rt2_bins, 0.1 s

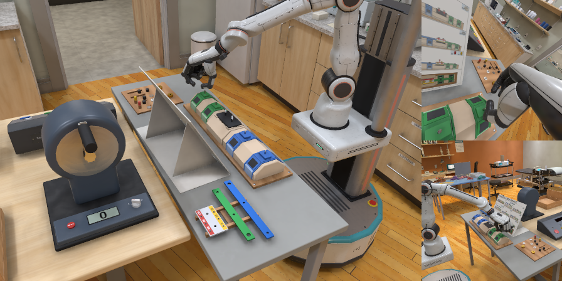R 582 -265 105, 7 -5 -100, 72 -69 8, 10, tips 24 43 155, 25 88 157, 9 61 105, -14 58 93, -30 56 82. Base. Camera 1107 1013 825, -34 -73 -59, -91 41 2

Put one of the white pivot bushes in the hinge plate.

0 140 118 125 129 130 139 241 128 128 128 128 128 128 128 128 128 128 128 128 128 128 128 128 128 128
